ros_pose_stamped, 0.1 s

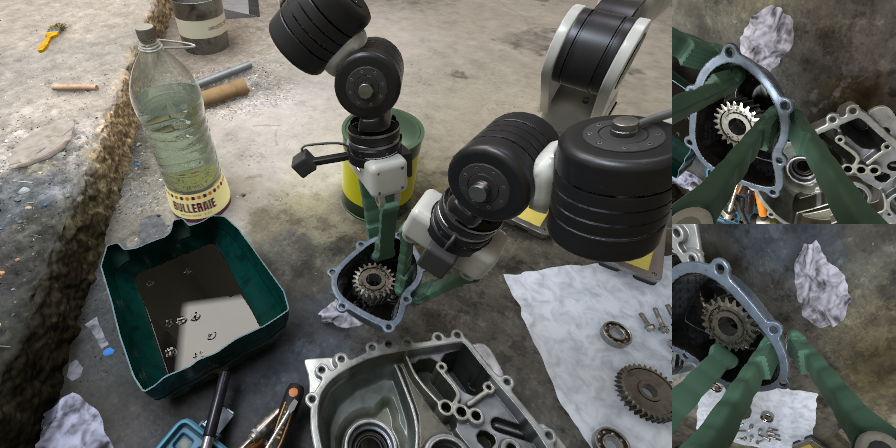R 482 -255 199, 8 19 -98, -59 -78 -20, 8. L 521 -181 199, -3 -24 -97, -5 97 -23, 6. Camera 842 -76 664, -56 -40 -72, -58 81 0
right_pose: {position: {x: 0.4820, y: -0.2550, z: 0.1987}, orientation: {x: -0.943, y: 0.317, z: -0.010, w: 0.103}}
right_gripper: {position: 0.0080}
left_pose: {position: {x: 0.5207, y: -0.1811, z: 0.1989}, orientation: {x: 0.021, y: -0.993, z: 0.119, w: 0.019}}
left_gripper: {position: 0.0061}

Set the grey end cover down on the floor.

right_pose: {position: {x: 0.4819, y: -0.2544, z: 0.2000}, orientation: {x: -0.943, y: 0.315, z: -0.009, w: 0.107}}
right_gripper: {position: 0.0000}
left_pose: {position: {x: 0.5206, y: -0.1811, z: 0.1999}, orientation: {x: 0.020, y: -0.992, z: 0.122, w: 0.014}}
left_gripper: {position: 0.0262}
